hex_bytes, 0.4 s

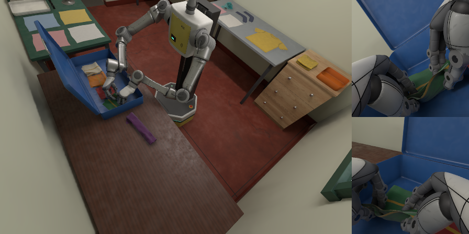R -320 964 745, 41 83 -39, -61 -7 -79, 10, tips 16 38 134, 26 64 135, 7 64 135, -11 44 71. L -261 966 699, -18 95 -24, 59 30 75, 4, tips 17 -41 134, 25 -61 135, 7 -62 135, -11 -43 71. Base. Camera 1776, 12 84 53, 99 -14 0

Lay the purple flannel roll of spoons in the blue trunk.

8067C67F78447FE831D367F97D880080082680180081F80080080080080482F7EC7B77FD800DEB8018227FE8097D97FC8007DA7FD800800800800800800
